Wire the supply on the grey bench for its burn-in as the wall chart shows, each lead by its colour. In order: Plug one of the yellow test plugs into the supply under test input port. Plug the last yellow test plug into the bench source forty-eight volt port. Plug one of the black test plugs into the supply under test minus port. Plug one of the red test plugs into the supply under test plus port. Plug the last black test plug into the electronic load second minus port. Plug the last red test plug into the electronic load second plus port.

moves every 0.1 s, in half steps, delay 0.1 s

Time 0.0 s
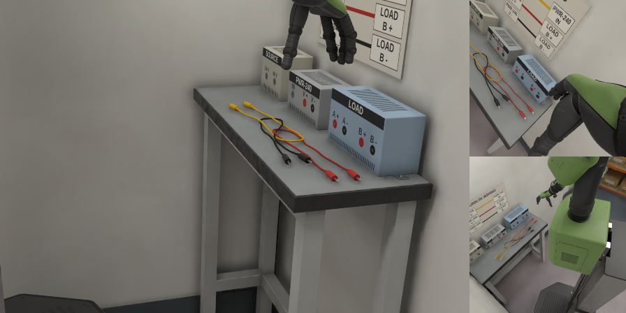C521 R536551516500600500578500563096t515488623i521606624m504606625r487607622e475447485

hold
Rm500498500
Ri498500500m500481499r500489501
Ri496500500m500456485r500458494
Ri495500500m502445462r502437467
Rm502458456r503449447
Ri498500500m502482469r502477457
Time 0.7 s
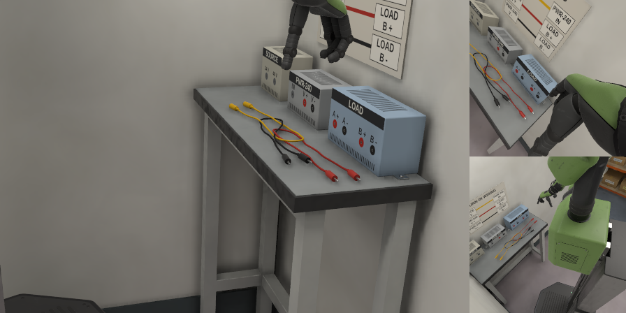C521 R536551516500600500578500563073t515488623i516605624m505548591r489543591e475447485

Rr501496479
Rm500499494r500499493
Rt500501500i500499500m500500495r500500495
R500508500503508492500t500509501i500491501
R500520498506520482500t500513501i500488501
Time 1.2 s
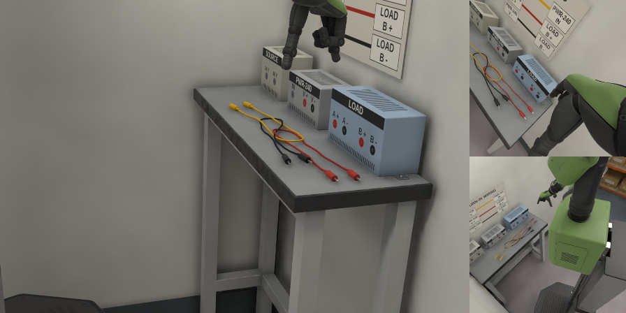C521 R537551516500600500578499562070t515489623i516604624m506544575r490540567e475447485

R491536511510532477500t500514499i499485495
R485552537512540475500t500512493i500486489
R482560567512542479500t500513486i501486483
R480558595513538487500t500511485i501489488
R481546611512530497500t501512489i501490494
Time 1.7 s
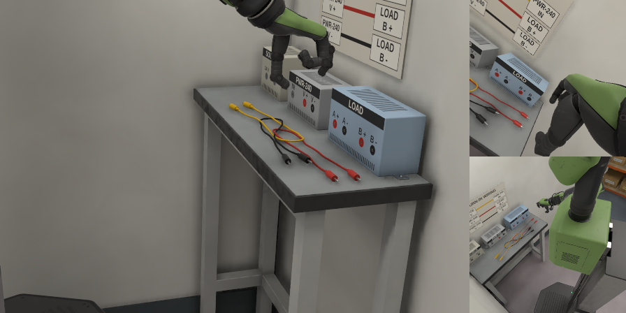C521 R534563526520598507592479533035t515511615i516579611m506544574r490540566e455474479

R482534617512522501500t501510496i500497500
R482522617512516505500t500504498i500499499m500500499r500500499
R482512615511512507500t500502499i500496499m501500500
R480502615511510507500t501502499i501495499m501500500
R480498615511506509500m500500501
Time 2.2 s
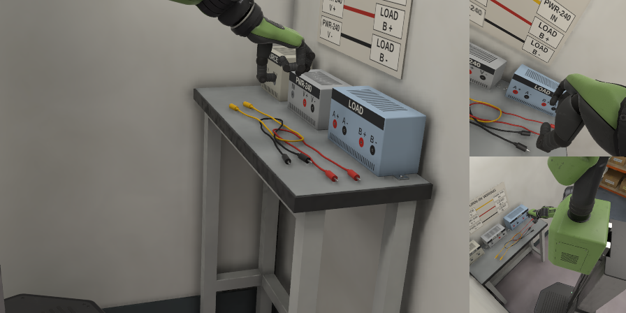C521 R529570560518597514597480513020t516522607i517570607m507544574r490540566e441509504

R480490615511504509500t501503500r500500501
R478484613511502511500t500501499i500498499m499500500r500501500
R476478612511500509500t500504499i501495499m500500497r500501498
R474472612511498509500t500499500i500499500m500500499r501500500
R475466610511496509500t500502500i500498500m500500499r500500499
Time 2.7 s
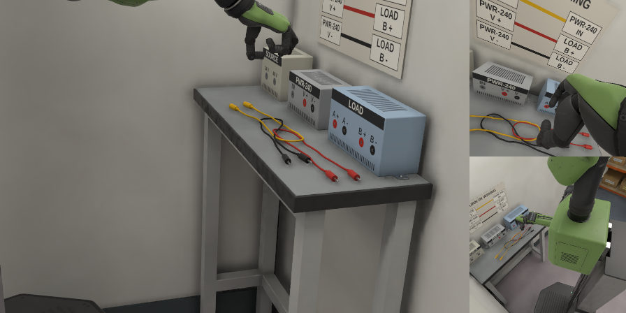C521 R523565591510597524599488510014t517525606i518566607m506544573r490541565e438520527

R475460608511494509500t500500501i499503501m500500502r500499501
R473456606511492509500
R471452604511492509500r500500501
R477462578509494507500
R489480539
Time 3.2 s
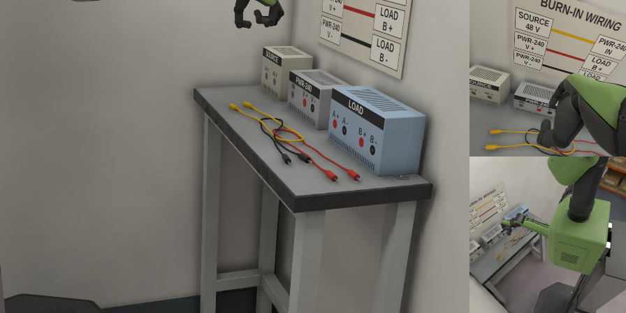C521 R516554617501594534599494515015t517525607i517569608m506544574r490540566e436524549

hold
hold
R498502500500500500500
R498504502
R500512502e500510500
